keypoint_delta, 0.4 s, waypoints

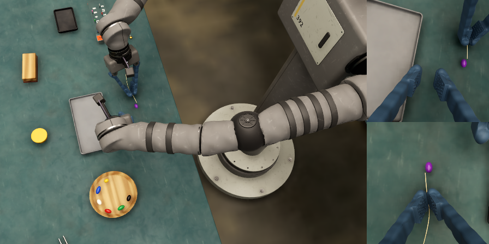R -55 1182 607, 19 93 -31, -84 0 -54, 0. L -94 1154 492, -6 84 54, 94 -14 32, 19. Camera 1203, 9 92 39, 99 -10 0

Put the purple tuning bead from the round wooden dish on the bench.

R493501504504495491504495491 L500500500
